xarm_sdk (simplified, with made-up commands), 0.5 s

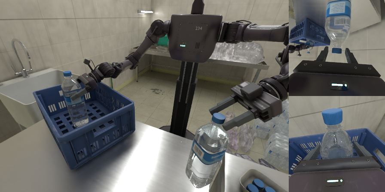R 682 -454 205, 83 -44 -34, -46 -89 0, 110. L 714 177 287, 43 -71 -56, 86 51 0, 56. Camera 1083 103 533, -80 -34 -50, -40 92 1
right.set_servo_cartesian([681.9, -453.8, 205.4, -179.9, -70.3, -27.8])
right.set_gripper_position(850)
left.set_servo_cartesian([713.7, 177.5, 287.0, 179.8, 56.2, 120.7])
left.set_gripper_position(431)

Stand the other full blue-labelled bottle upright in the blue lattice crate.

right.set_servo_cartesian([644.1, -433.7, 218.1, -179.8, -70.2, -27.9])
left.set_servo_cartesian([714.8, 176.4, 285.9, 179.9, 56.1, 120.8])
left.set_gripper_position(24)
